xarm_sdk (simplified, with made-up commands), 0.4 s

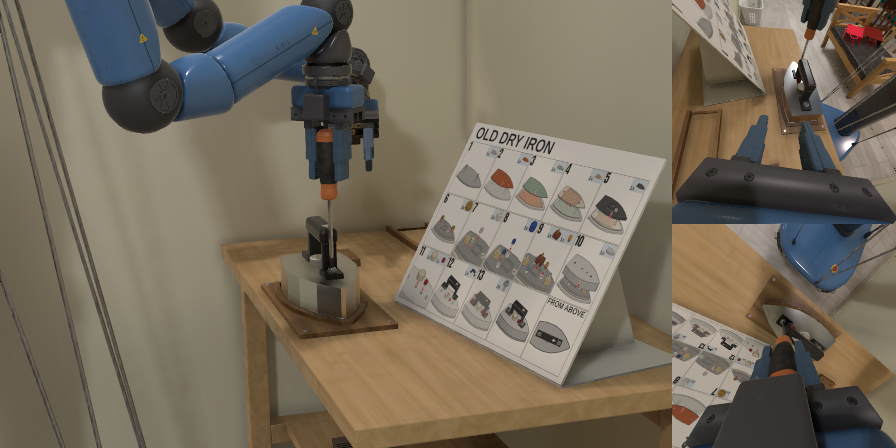R 446 -15 1018, -1 0 -100, -76 65 1, 30. L 544 223 989, -20 -76 -62, -97 26 0, 44. Base. Camera 72 -1555 1296, 23 95 -22, 97 -25 -3
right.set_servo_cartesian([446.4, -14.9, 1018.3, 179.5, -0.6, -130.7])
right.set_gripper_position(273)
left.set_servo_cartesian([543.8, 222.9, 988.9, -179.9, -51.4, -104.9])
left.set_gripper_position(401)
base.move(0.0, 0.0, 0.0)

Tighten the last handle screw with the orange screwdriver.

right.set_servo_cartesian([445.3, -14.7, 1020.2, 179.6, -0.6, -88.1])
right.set_gripper_position(7)
left.set_servo_cartesian([542.9, 222.9, 989.2, -179.9, -51.4, -104.9])
